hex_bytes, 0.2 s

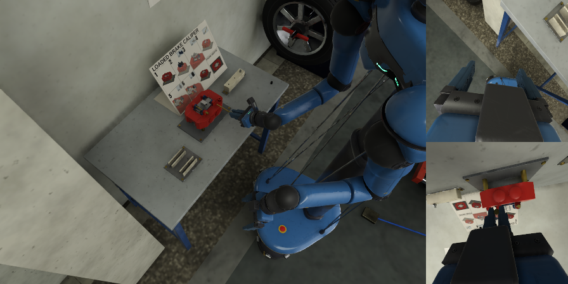R 76 1141 775, -69 50 52, -61 -1 -79, 11. L 105 1071 281, -48 88 1, 1 0 100, 94. Base. Camera 1274, -2 88 48, 100 2 0

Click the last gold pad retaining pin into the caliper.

8007FA8458017F17E7FFF800800800800800800000800800800
